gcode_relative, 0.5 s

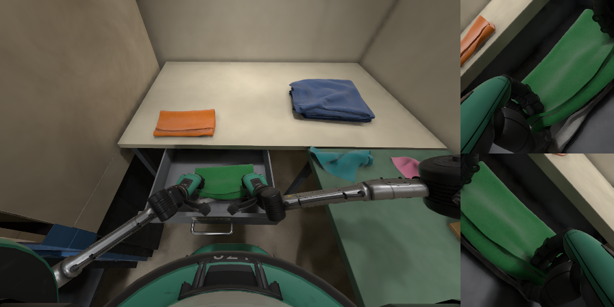R 356 -68 757, 9 1 -100, 97 23 9, 28, tips 15 25 124, 21 68 125, 4 68 125, -12 69 122, -28 71 109. L 353 125 760, 8 -3 -100, -97 24 -9, 29, tips 15 -25 124, 21 -69 125, 4 -69 125, -12 -69 122, -28 -71 109. Base. Head 0 49. Camera 112 0 1335, 60 0 -80, 0 -100 0

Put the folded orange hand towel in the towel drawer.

T1 G91 G1 X-3.8 Y-0.7 Z10.4 A-0.1 B1.5 C0.0 S49.9
T1 M100 (thumb) -0.3 -8.7 0.0
T1 M100 (index) 0.0 8.8 0.1
T1 M100 (middle) 0.0 8.4 0.1
T1 M100 (ring) 0.0 8.6 0.1
T1 M100 (little) 0.1 8.0 0.1
T2 G91 G1 X-4.0 Y0.4 Z10.4 A0.2 B1.4 C0.0 S49.1
T2 M100 (thumb) -0.3 8.5 -0.1
T2 M100 (index) 0.0 -9.8 0.0
T2 M100 (middle) 0.0 -8.7 0.0
T2 M100 (ring) 0.0 -9.0 0.1
T2 M100 (little) 0.0 -8.7 0.1
